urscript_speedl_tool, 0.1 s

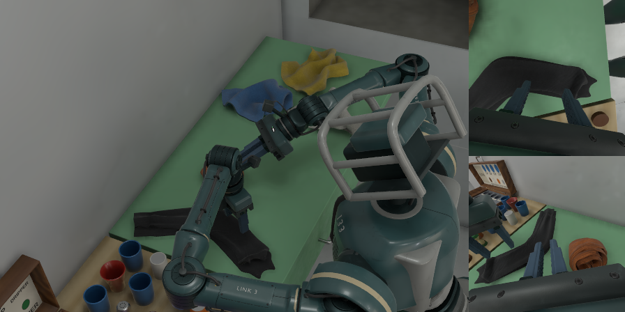R -83 1253 1319, -85 46 -26, -31 -3 95, 13. L -104 1309 1170, 4 100 5, 54 2 -84, 56. Base. Camera 2174, -6 68 73, 100 8 0

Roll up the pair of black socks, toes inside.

speedl(in_tool([0.000, 0.000, 0.000, 0.00, 0.00, 0.00]), a=5) # right
rq_move(225) # right
speedl(in_tool([-0.013, 0.048, 0.122, -0.05, -0.22, -0.11]), a=5) # left
rq_move(123) # left
set_base([0.000, 0.000, 0.00])
